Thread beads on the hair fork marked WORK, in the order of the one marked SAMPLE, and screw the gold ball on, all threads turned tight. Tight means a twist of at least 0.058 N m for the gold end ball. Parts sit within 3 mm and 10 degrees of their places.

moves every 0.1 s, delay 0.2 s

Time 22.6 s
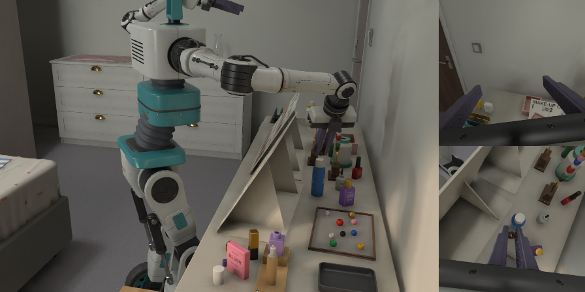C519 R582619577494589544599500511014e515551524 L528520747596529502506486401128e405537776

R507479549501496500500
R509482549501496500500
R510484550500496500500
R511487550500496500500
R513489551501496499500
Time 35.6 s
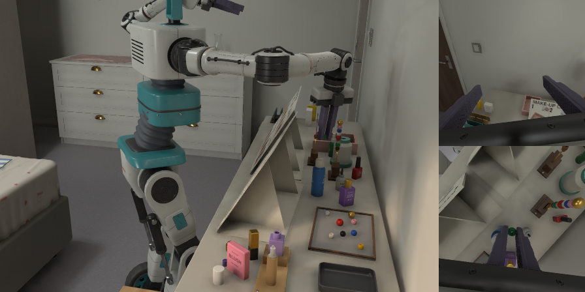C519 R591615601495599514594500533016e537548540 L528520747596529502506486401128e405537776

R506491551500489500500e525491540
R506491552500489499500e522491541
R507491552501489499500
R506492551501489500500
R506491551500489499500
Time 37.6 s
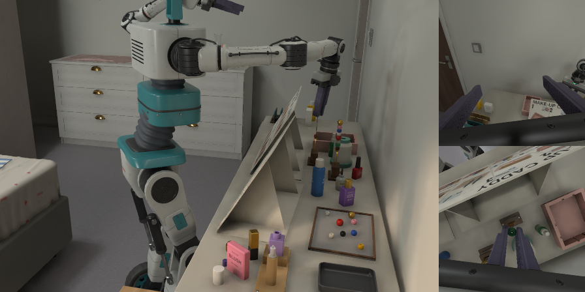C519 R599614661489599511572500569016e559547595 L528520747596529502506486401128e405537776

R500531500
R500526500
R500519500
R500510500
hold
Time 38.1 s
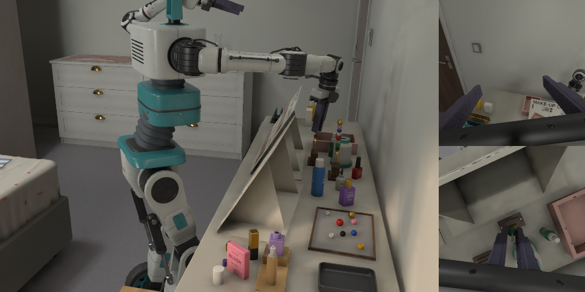C519 R599630661489599511572500569016e559554595 L528520747596529502506486401128e405537776

R500500500
hold
R500500500500500500517
hold
hold
hold
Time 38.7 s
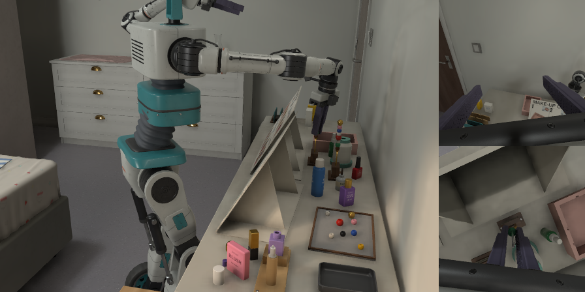C519 R599631661489599511572500569017e559555595 L528520747596529502506486401128e405537776

R500498500
R500489500
R500478500
R500465500
R500456498
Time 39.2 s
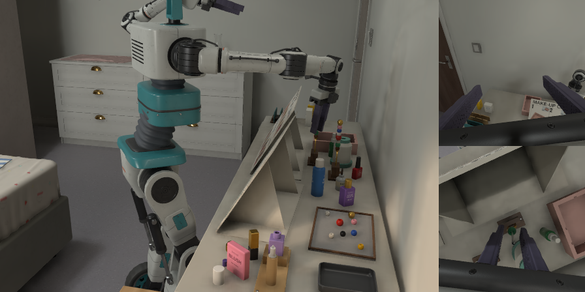C519 R599628661489599511572500569033e559555595 L528520747596529502506486401128e405537776

R498458487501501501500
R496468474502503501500e498484469
R496483461502504501500e495491457
R494495454502505502500e491498451
R493499451503506503500
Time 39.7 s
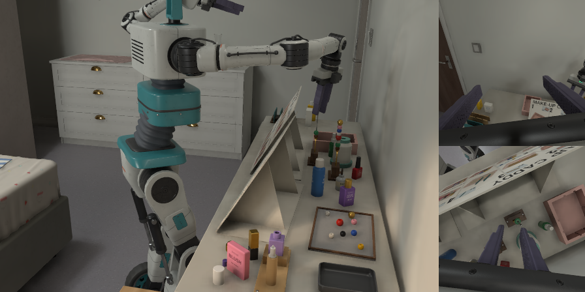C519 R597608650489598514575499566033e558544582 L528520747596529502506486401128e405537776

R493500450503506503500
R494500450503505503500
R494500451503505503500
R494501451502505502500
R493502451502505502500
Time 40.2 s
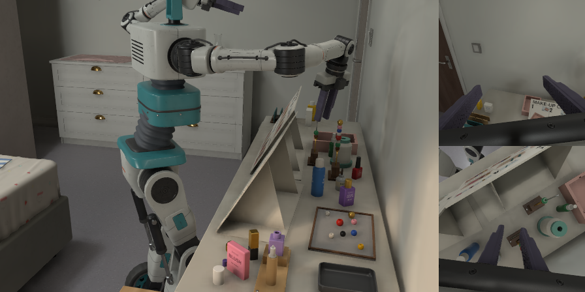C519 R594608625487597521581498559033e551546560 L528520747596529502506486401128e405537776

R494504451502505502500
R494506451502505502500
R494509451503506502500
R494512452503506502500
R494515454503506502500
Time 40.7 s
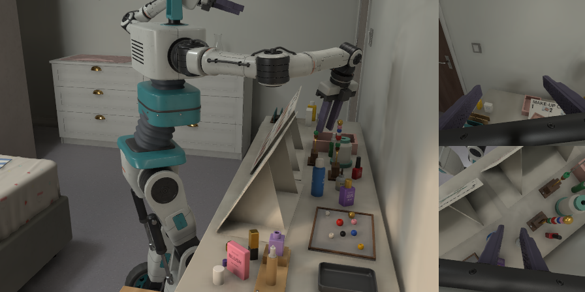C519 R590610598487595527587498550033e537549540 L528520747596529502506486401128e405537776

R495519455503506503500
R495524457503506503500
R495528460503507502500
R496532463503507502500
R496535465503507502497
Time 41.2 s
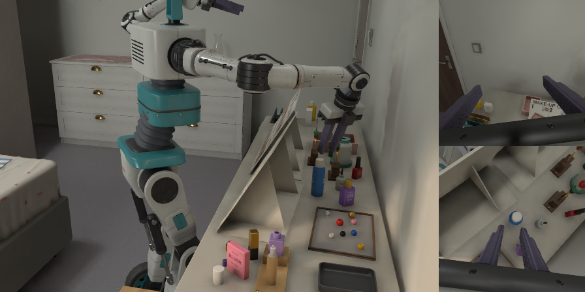C519 R587621573487593535592498539033e524551530 L528520747596529502506486401128e405537776

R496537467503506501500
R497537468503506501500
R497536472502505501500
R498535478501504501500
R499530486e510505507
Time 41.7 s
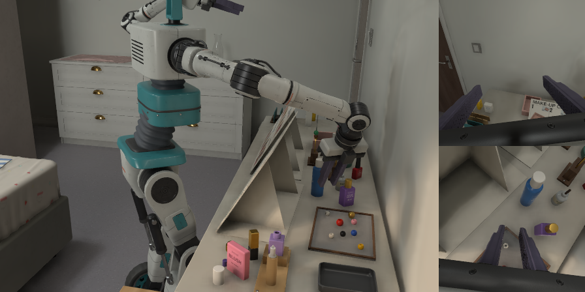C519 R584640554488590543596500527030e521554528 L528520747596529502506486401128e405537776

R499522493500501500500
R500511498
hold
hold
hold
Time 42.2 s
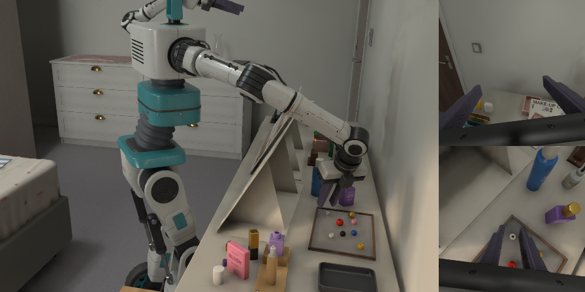C519 R583652549489589544597500524030e525557531 L528520747596529502506486401128e405537776

R503508500
R504515501
R503516501
R501513500
R500508500
hold
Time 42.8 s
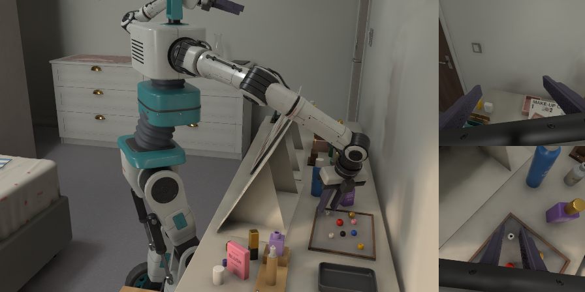C519 R585658549489589544597500524030e529560534 L528520747596529502506486401128e405537776

hold
R500500500500500500470
hold
hold
hold
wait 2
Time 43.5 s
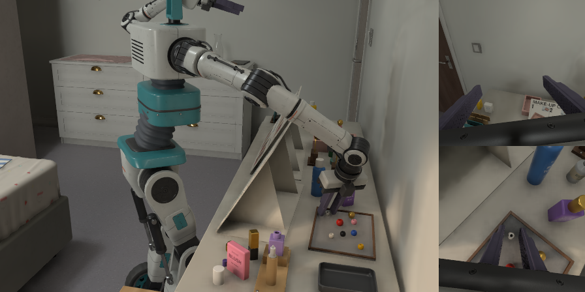C519 R584659549489589544597500524020e529561534 L528520747596529502506486401128e405537776

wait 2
R500490500
R500478501
R501467508
R502460518
R503461528500499501500
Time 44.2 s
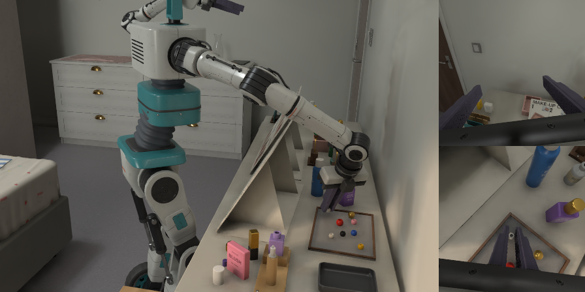C519 R584653550489589544597500524013e525557531 L528520747596529502506486401128e405537776

R503465535500498500500
R503468538
R504468538501499501500
R504468538501498501500
R504468538
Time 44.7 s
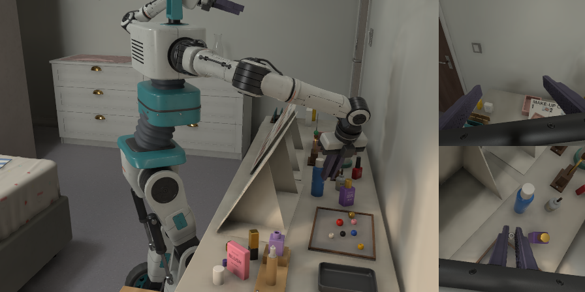C519 R586634565489590543597500526013e522553528 L528520747596529502506486401128e405537776

R504468538501499500500
R504469539501498500500
R504470541e516493512 Le501500500
R504472542500499500500e517491514
R504474542500499500500
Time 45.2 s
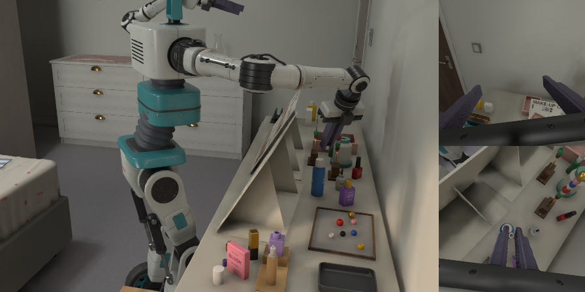C519 R589617586487589543596500529013e527551532 L528520747596529502506486401128e405537776

R504477544501498500500
R505480545501498500500
R505483547
R505489548500499500500
R505493549500498500500
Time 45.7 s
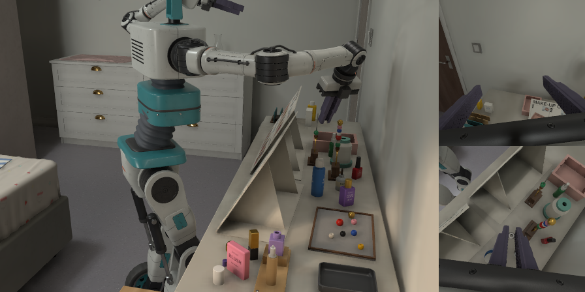C519 R592603610486589543595500532013e538547541 L528520747596529502506486401128e405537776

R506499549501498500500e521496532
R505504549501498500500e519497533
R505507549e517500534
R505509548500499499500e516500537
R505510546
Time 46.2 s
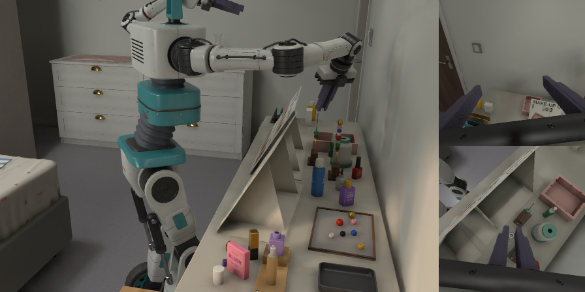C519 R595600637483589543594501535013e550545559 L528520747596529502506486401128e405537776

R505510542500499499500
R504511530
R502511518
R501507508
hold
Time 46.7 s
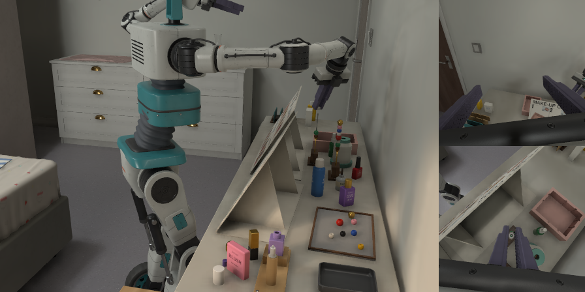C519 R598606661483589541593501537013e557546578 L528520747596529502506486401128e405537776

hold
R499500499
hold
hold
R501504500
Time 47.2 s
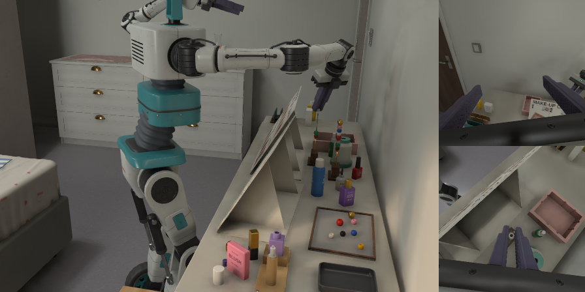C519 R598608663483589542593500537013e558547579 L528520747596529502506486401128e405537776

R501509501
R501514501
R500518500
R500526500
R500532500
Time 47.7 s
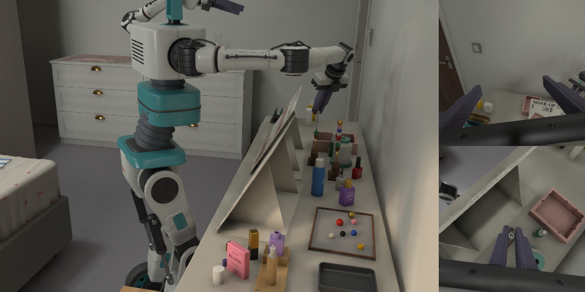C519 R598611663483589542593500537013e558549580 L528520747596529502506486401128e405537776

R500530500
R500523500
R500513500
hold
hold
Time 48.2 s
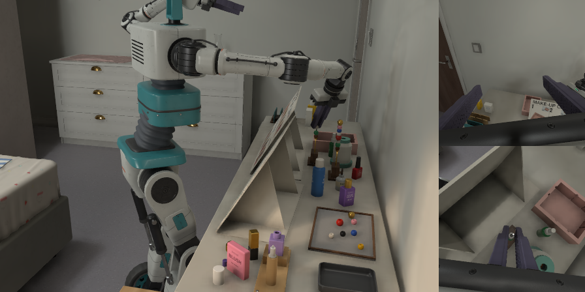C519 R598626663483589542593500537013e558556581 L528520747596529502506486401128e405537776

hold
R500500499500500500516
hold
hold
hold
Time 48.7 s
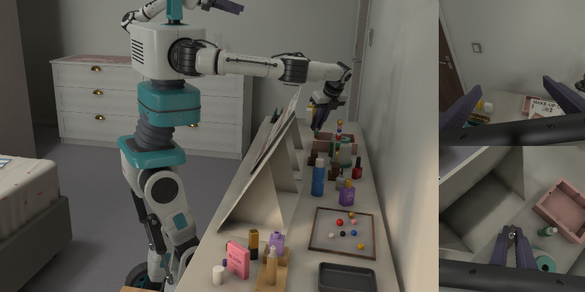C519 R598627663483589542593500537013e558556581 L528520747596529502506486401128e405537776

hold
hold
R500493500
R500482500
R500469500
R500457498
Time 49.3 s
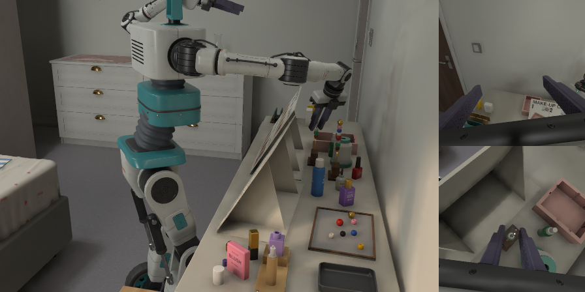C519 R598626663483589542593500537029e558556580 L528520747596529502506486401128e405537776

R499457486
R497470468e493485472
R496482454e490490464
R496489448e486496460
R496493447e484499462
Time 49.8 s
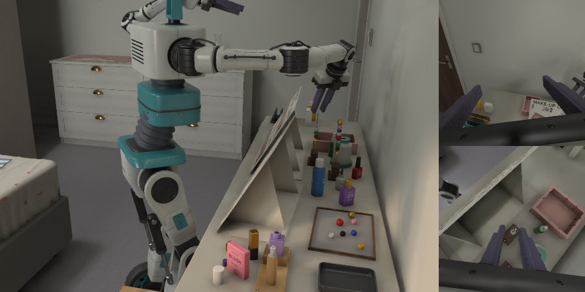C519 R597607656484589542593500536029e556547573 L528520747596529502506485401128e405537776

R496494448e483500465
R496496448500500501503e482502468
R496499447e481501470
R496504447500501501500e480502472
R497508448499504500500
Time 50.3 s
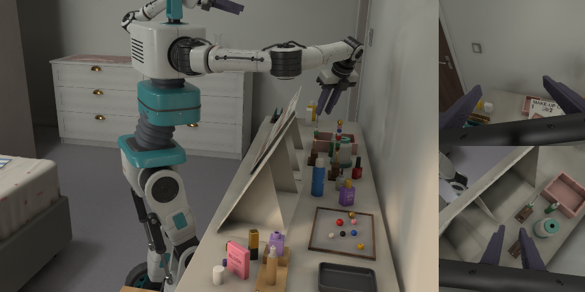C519 R595602627484589543593500536029e546546552 L528520747596529502506486401128e405537776

R497512449499509500500
R498516450500514500500
R499519451500516501500
R499521452500516501500
R498524453499515500500
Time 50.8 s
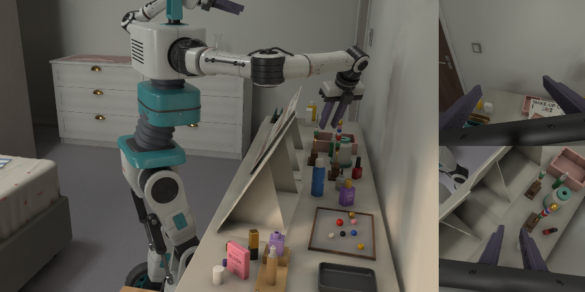C519 R593607598490589544597499523032e532549535 L528520747596529502506486401128e405537776

R498526454499515500500
R499527455500515500503
R499529455500515500500
R499530455499516500500
R499529455499516500500
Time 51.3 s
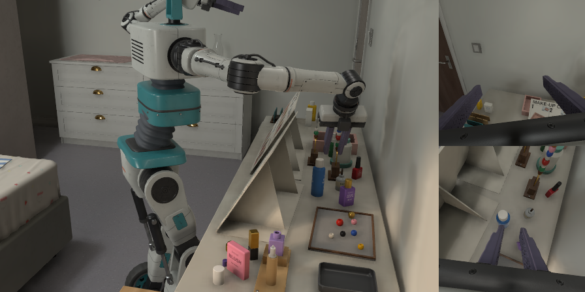C519 R592621572503589546600500494032e517551525 L528520747596529502506486401128e405537776

R499529455500516500504
R499530456500517500500
R499530458499516499500
R499531462499515499500
R499529471500511500500
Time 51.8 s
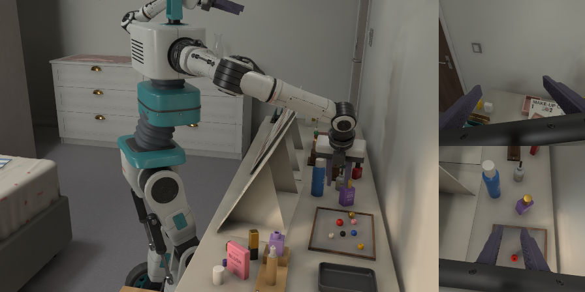C519 R591638547516589543593501463036e510551522 L528520747596529502506486401128e405537776

R500525484500505500500
R501518493
R500508498
hold
hold
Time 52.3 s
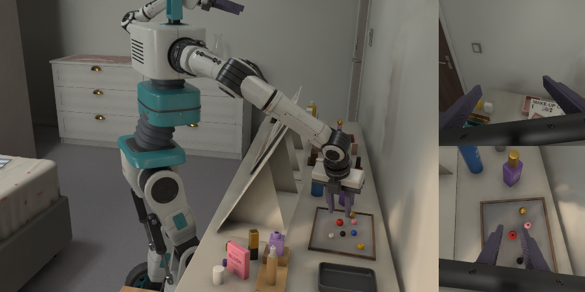C519 R590652534523589540586501449036e513553523 L528520747596529502506486401128e405537776

hold
hold
R502508501
R503515502
R503516501
R502513500
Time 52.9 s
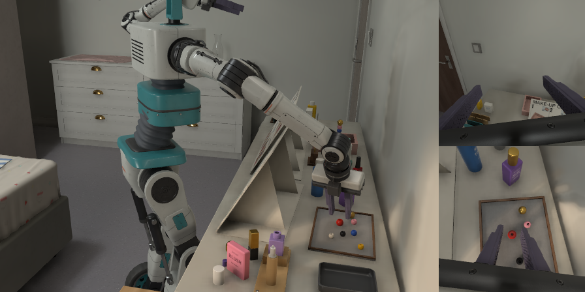C519 R590653534523589539586500449036e514553524 L528520747596529502506486401128e405537776

R500508500
hold
hold
R500500500500500500464
hold
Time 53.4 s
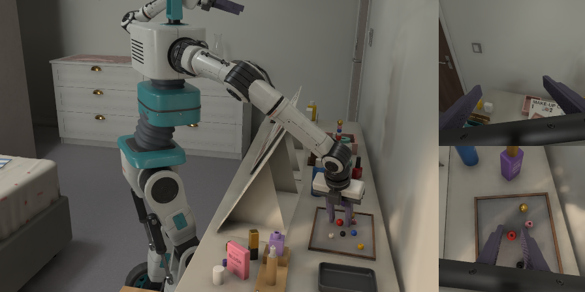C519 R591659534523589539586500449036e518555526 L528520747596529502506486401128e405537776

hold
hold
hold
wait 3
R500489500
R500477502
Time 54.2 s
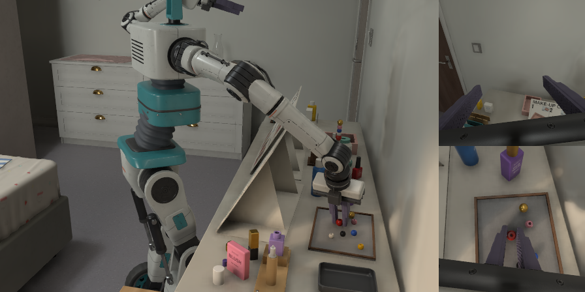C519 R591659534523589539586500449019e518555526 L528520747596529502506486401128e405537776

R500468512500496500500
R500464524500491500500
R500467535500487500500
R501472543500484501500
R501475547500482501500
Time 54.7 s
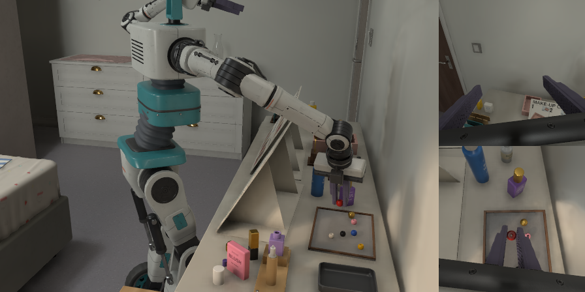C519 R591643544519589541591499459019e511551523 L528520747596529502506486401128e405537776

R501476548501482500500
R501475547501483500500
R500475546501483500500
R501476546500484500500
R501477547500484500500
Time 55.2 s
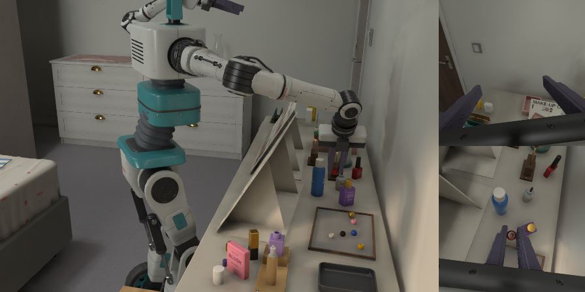C519 R592630567505589545599500488019e516552525 L528520747596529502506486401128e405537776

R501478547500484501500
R501479547501484501500e528498519
R501480548501483500500e529496522
R501481548500484500500e529496525
R502483549500488500500e527497527
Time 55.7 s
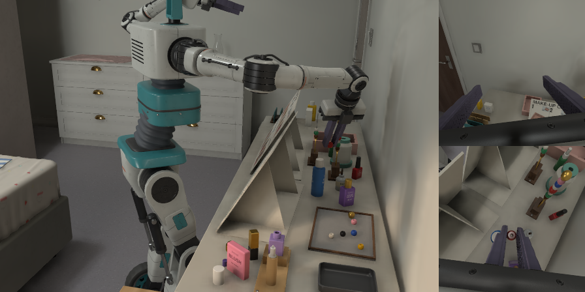C519 R593618593491589545598500520019e529552533 L528520747596529502506486401128e405537776

R503485549501492500500e524497526
R503487550501496500500e521496527
R503488551
R503491551500500499500
R503493551
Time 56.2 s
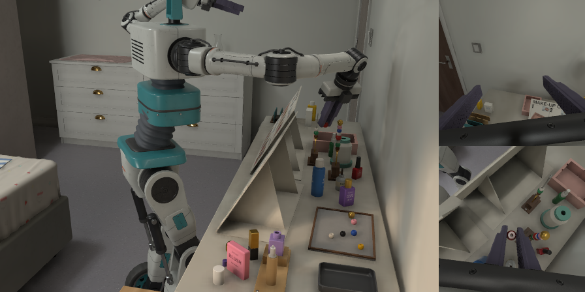C519 R595609621483589542593501537019e543550548 L528520747596529502506486401128e405537776

R503494551
R504494551
R504495550
R503498547
R502504534
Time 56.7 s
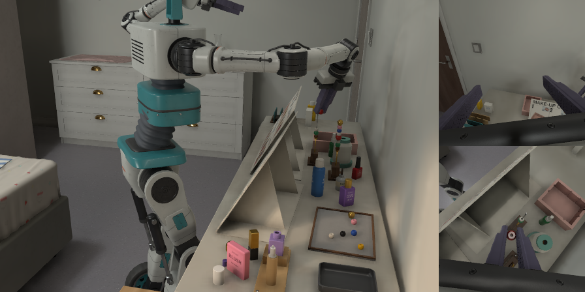C519 R597605649483589542593500537019e554548566 L528520747596529502506486401128e405537776

R502509520
R501507509
hold
hold
hold
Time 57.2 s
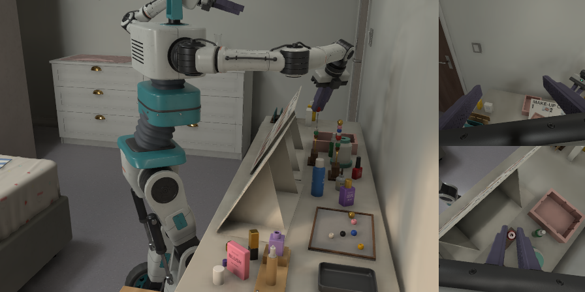C519 R598608663484589542593500537019e558549579 L528520747596529502506486401128e405537776

R501504500
R501508501
R501511501
R500514500e501503501
R500521500e501506502
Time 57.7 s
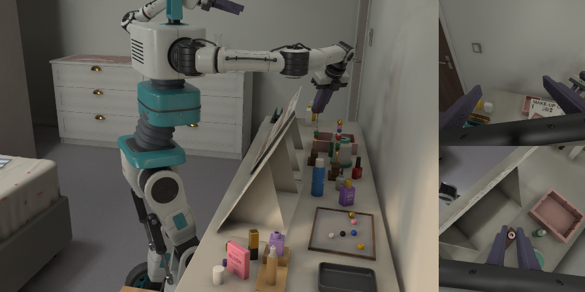C519 R598610663484589542593500537019e558550579 L528520747596529502506486401128e405537776

R500527500e501509502
R500527500e500510501
R500521499e501510502
R500510500
R500503500
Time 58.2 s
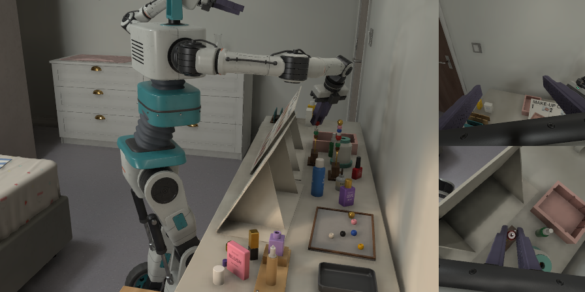C519 R598623663483589542593500537019e558555580 L528520747596529502506486401128e405537776

hold
hold
hold
R500500500500500500516
hold
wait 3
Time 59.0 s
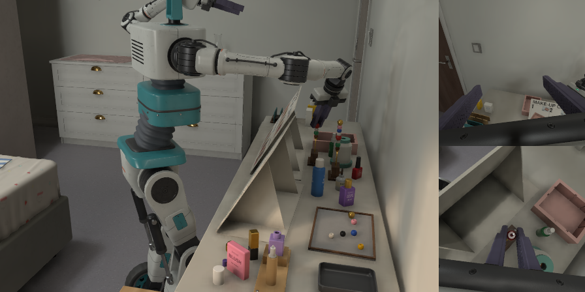C519 R598624663484589542593500536019e558556580 L528520747596529502506486401128e405537776

hold
R500494500
R500483500
R499471497
R499461491
R498466478
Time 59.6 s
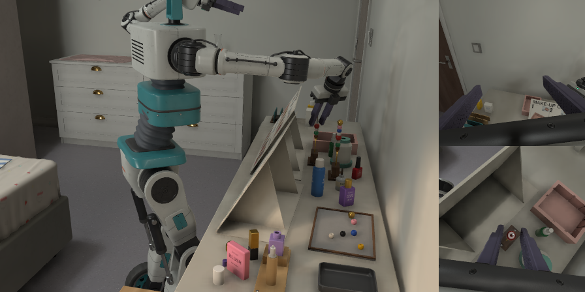C519 R598621663484589542593500537035e558554580 L528520747596529502506486401128e405537776

R495485462
R493500451
R493505448
R493505448
R493505448
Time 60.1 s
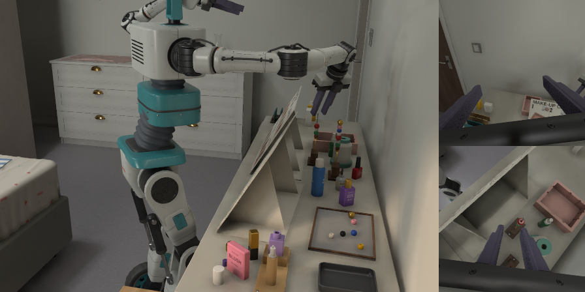C519 R596608647484589542593499536035e554549565 L528520747596529502506486401128e405537776

R494506448
R494507449
R493509449e480499473
R493511449
R494511450499503501497
